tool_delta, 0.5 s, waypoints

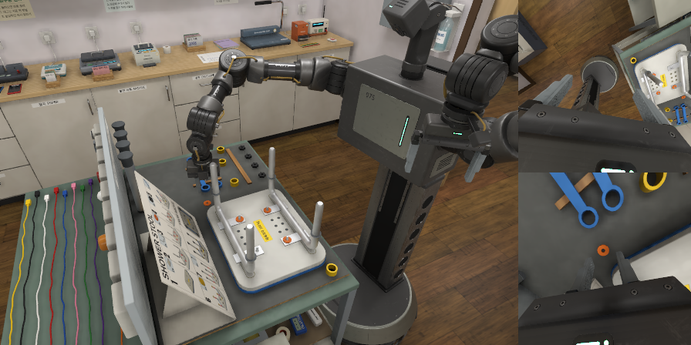R -199 798 940, 1 100 0, 100 -1 7, 41. L 384 439 575, 0 100 0, -96 0 29, 110. Base. Camera 876, 0 61 79, 100 1 0

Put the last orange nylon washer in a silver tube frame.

R494496556501499500500 L500499500 B500500500
